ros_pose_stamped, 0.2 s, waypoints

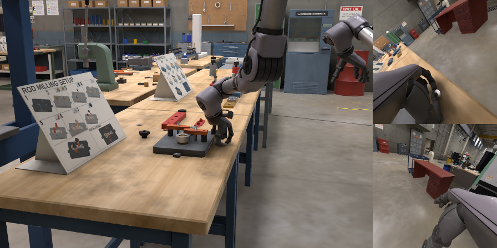R 419 -300 241, 34 -7 -94, -2 -100 7, 96, tips 15 -12 123, 26 105 124, 5 106 125, -16 106 122, -40 102 103. L 442 209 -1, 0 0 -100, -70 72 0, 12, tips 16 -26 108, 22 -63 110, 5 -43 74, -11 -40 66, -27 -38 59. Base. Camera -838 726 440, 93 -27 -25, -28 -96 0
right_pose: {position: {x: 0.4192, y: -0.2998, z: 0.2408}, orientation: {x: 0.985, y: -0.002, z: 0.170, w: 0.034}}
right_gripper: {position: 0.0960}
right_thumb: {thumb_x: 0.0151, thumb_y: -0.0121, thumb_z: 0.1231}
right_index: {index_x: 0.0259, index_y: 0.1055, index_z: 0.1244}
right_middle: {middle_x: 0.0050, middle_y: 0.1064, middle_z: 0.1253}
right_ring: {ring_x: -0.0161, ring_y: 0.1062, ring_z: 0.1217}
right_little: {little_x: -0.0397, little_y: 0.1021, little_z: 0.1032}
left_pose: {position: {x: 0.4416, y: 0.2094, z: -0.0013}, orientation: {x: 0.375, y: -0.927, z: 0.000, w: 0.000}}
left_gripper: {position: 0.0121}
left_thumb: {thumb_x: 0.0156, thumb_y: -0.0263, thumb_z: 0.1082}
left_index: {index_x: 0.0224, index_y: -0.0633, index_z: 0.1096}
left_middle: {middle_x: 0.0050, middle_y: -0.0435, middle_z: 0.0741}
left_ring: {ring_x: -0.0113, ring_y: -0.0400, ring_z: 0.0658}
left_little: {little_x: -0.0270, little_y: -0.0376, little_z: 0.0594}
base: {forward: 0.0000, left: 0.0000, turn_left: 0.000}

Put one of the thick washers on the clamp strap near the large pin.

right_pose: {position: {x: 0.4194, y: -0.2997, z: 0.2410}, orientation: {x: 0.985, y: -0.002, z: 0.170, w: 0.034}}
right_thumb: {thumb_x: 0.0150, thumb_y: -0.0120, thumb_z: 0.1231}
right_index: {index_x: 0.0259, index_y: 0.1054, index_z: 0.1244}
right_middle: {middle_x: 0.0050, middle_y: 0.1063, middle_z: 0.1253}
right_ring: {ring_x: -0.0161, ring_y: 0.1062, ring_z: 0.1218}
right_little: {little_x: -0.0397, little_y: 0.1020, little_z: 0.1032}
left_pose: {position: {x: 0.4415, y: 0.2093, z: 0.0001}, orientation: {x: 0.375, y: -0.927, z: 0.000, w: 0.000}}
left_gripper: {position: 0.0000}
left_thumb: {thumb_x: 0.0156, thumb_y: -0.0304, thumb_z: 0.1073}
left_index: {index_x: 0.0218, index_y: -0.0587, index_z: 0.1075}
left_middle: {middle_x: 0.0050, middle_y: -0.0435, middle_z: 0.0712}
left_ring: {ring_x: -0.0113, ring_y: -0.0400, ring_z: 0.0629}
left_little: {little_x: -0.0270, little_y: -0.0376, little_z: 0.0575}
base: {forward: 0.0002, left: 0.0000, turn_left: 0.000}
